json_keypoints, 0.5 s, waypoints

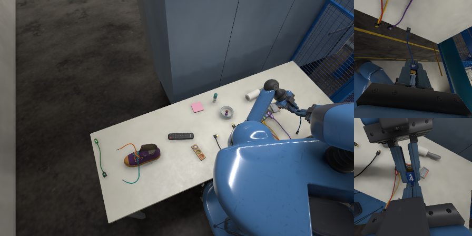R 485 -147 239, 47 48 -74, 87 -39 30, 6. L 493 -119 253, -14 -78 -61, 87 -39 30, 18. Base. Camera -217 385 1250, 47 13 -87, 20 -98 -4
{"right": {"points": [428.6, -204.8, 327.7, 474.0, -142.1, 235.1, 496.6, -152.3, 242.9]}, "left": {"points": [510.3, -25.0, 325.9, 509.9, -126.4, 259.0, 476.6, -111.4, 247.3]}, "base": [0.0, 0.0, 0.000]}

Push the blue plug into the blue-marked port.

{"right": {"points": [428.6, -204.9, 327.4, 476.9, -142.7, 236.3, 494.3, -150.4, 242.4]}, "left": {"points": [509.8, -26.4, 325.6, 517.8, -131.2, 261.0, 467.7, -108.9, 244.1]}, "base": [-0.2, 0.3, 0.000]}
